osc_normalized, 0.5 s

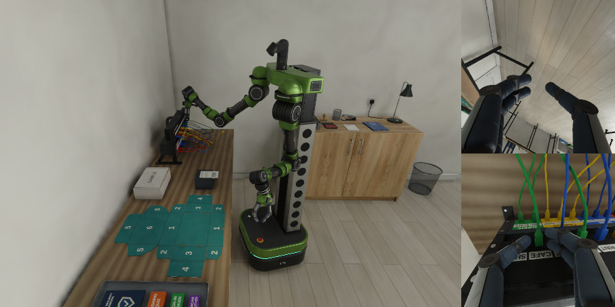R 559 -624 993, 15 8 -99, 18 98 10, 24, tips 0 -20 146, 12 19 146, -12 21 147. L 281 427 750, 33 34 -88, -94 6 -33, 22, tips 0 20 146, 12 -19 147, -12 -19 147. Base. Camera 679 1414 1706, -21 -86 -46, -97 24 -1

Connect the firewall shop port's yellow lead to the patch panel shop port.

[-0.388, 0.044, 0.062, -0.194, -0.195, -0.423, 0.64, 0.000, 0.000, 0.000, 0.000, 0.000, 0.000, 0.000, -0.014, 0.000, 0.000, 0.000, 0.000, 0.000, 0.000, 0.000, 0.65, 0.000, 0.000, 0.000, 0.000, 0.000, 0.000, 0.000, 0.000, 0.000, 0.000, 0.000, 0.000]
